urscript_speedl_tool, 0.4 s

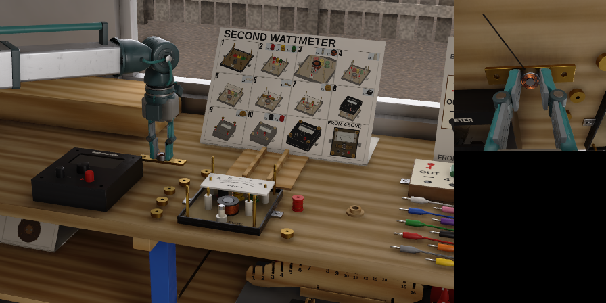R -146 654 1602, 0 100 -1, 95 0 -30, 23. Base. Camera 702, 0 38 93, 100 -1 0

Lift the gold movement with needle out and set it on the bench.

speedl(in_tool([0.001, -0.003, 0.030, 0.00, -0.01, 0.00]), a=5)
rq_move(160)
set_base([0.000, 0.000, 0.000])
